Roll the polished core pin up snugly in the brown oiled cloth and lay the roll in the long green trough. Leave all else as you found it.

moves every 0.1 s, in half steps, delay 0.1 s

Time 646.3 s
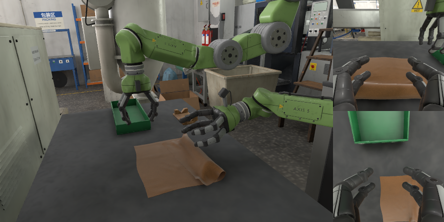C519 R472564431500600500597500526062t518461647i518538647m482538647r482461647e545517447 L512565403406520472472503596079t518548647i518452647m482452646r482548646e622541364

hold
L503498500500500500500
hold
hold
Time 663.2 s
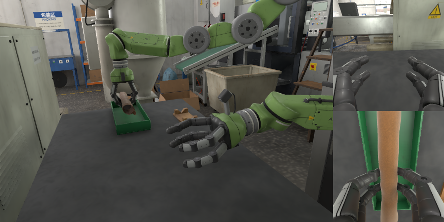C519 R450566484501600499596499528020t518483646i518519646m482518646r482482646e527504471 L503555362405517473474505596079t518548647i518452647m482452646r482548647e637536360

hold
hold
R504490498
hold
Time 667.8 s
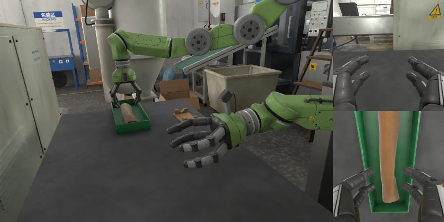C519 R452564485500600500596500529061t518462646i518539647m482538647r482462646e528507471 L503555362405517473474505596079t518548647i518452647m482452646r482548647e637536360

R504432498
R503452500
R503474500
R503488500
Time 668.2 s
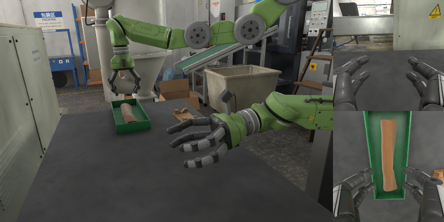C519 R452552485500600500596500529062t518461646i518539647m482539647r482461646e528501471 L503555362405517473474505596079t518548647i518452647m482452646r482548647e637536360

hold
hold
hold
hold
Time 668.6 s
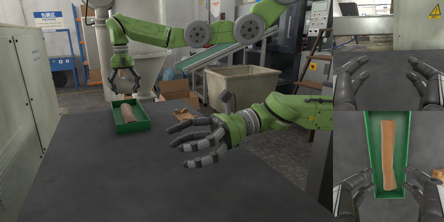C519 R452552485500600500596500529062t518461646i518539647m482539647r482461646e527500471 L503555362405517473474505596079t518548647i518452647m482452646r482548647e637536360

hold
hold
hold
hold
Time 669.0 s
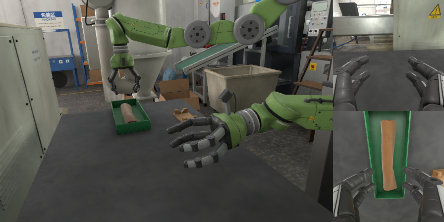C519 R452552485500600500596500529062t518461646i518539647m482539647r482461646e527500471 L503555362405517473474505596079t518548647i518452647m482452646r482548647e637536360

done
